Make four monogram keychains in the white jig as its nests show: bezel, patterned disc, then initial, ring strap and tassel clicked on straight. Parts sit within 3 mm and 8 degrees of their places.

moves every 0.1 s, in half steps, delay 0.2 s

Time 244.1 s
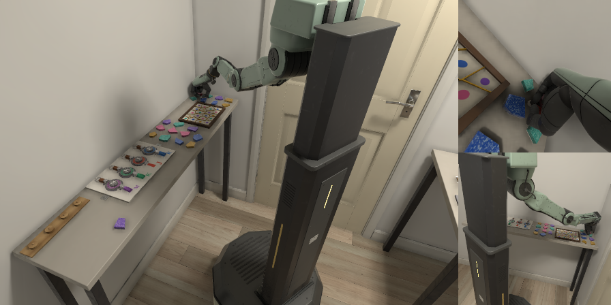C537 R464694648503598517404498527000t522540629i525566631m508553589r487549579e521624555

Rm500499496r500500496
Rt501506499i501496499
Rm500500496r500500497
Rt500506498i500495498m500500496r500500497
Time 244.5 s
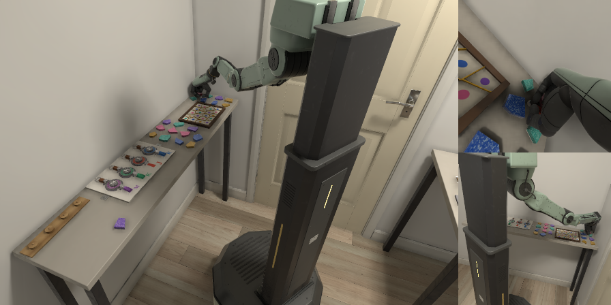C537 R464694648503598517404498527000t522541628i525566630m508552586r487549576e521624555

Rt500507497m500500496r500500497
Ri501494497m500500496r500501497
Rt501508497m500500496r500501497
hold
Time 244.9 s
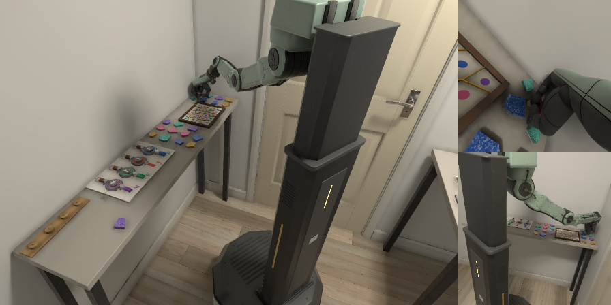C537 R464693648503598517404498527000t522541629i525566631m508552582r487549573e521624555

R498496501m500501497r500501497
R498484501
R498468495500502500500
R495456483500506500500m500501499r500501499
